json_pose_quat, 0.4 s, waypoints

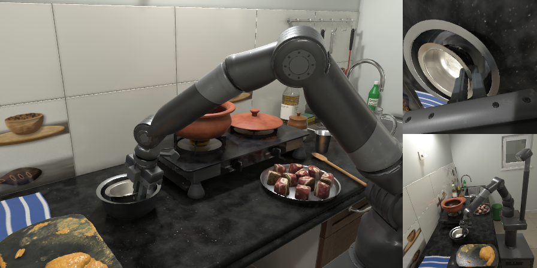R 572 421 69, 31 8 -95, -92 -21 -32, 10. Camera -208 766 551, 76 -56 -33, -59 -81 0
{"arm": {"position": [0.572, 0.421, 0.069], "rotation": [0.128, -0.771, 0.616, -0.098], "gripper": 0.010}}

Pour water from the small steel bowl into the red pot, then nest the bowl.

{"arm": {"position": [0.572, 0.421, 0.057], "gripper": 0.000}}
